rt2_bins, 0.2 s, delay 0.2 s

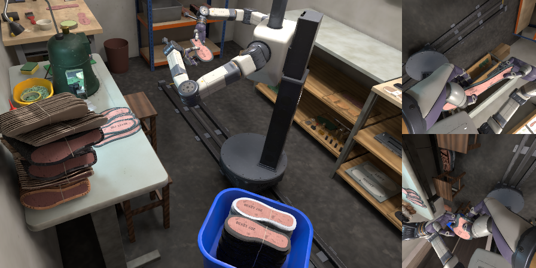R 506 -50 920, -41 91 1, 11 6 -99, 0, tips 16 36 124, 22 52 126, 4 50 125, -12 47 122, -28 49 110. L 443 56 910, -42 -90 9, -15 17 97, 29, tips 15 -24 125, 21 -68 126, 4 -67 126, -13 -69 122, -28 -70 109. Base. Camera -265 1539 1706, 30 -70 -65, -89 -45 6

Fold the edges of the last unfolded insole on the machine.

0 128 128 128 128 128 128 255 128 128 128 128 128 128 128 128 128 128 128 128 128 128 128 128 128 128 128 128 128 220 128 126 128 128 131 128 128 131 128 128 130 128 128 131 128 128 128 128
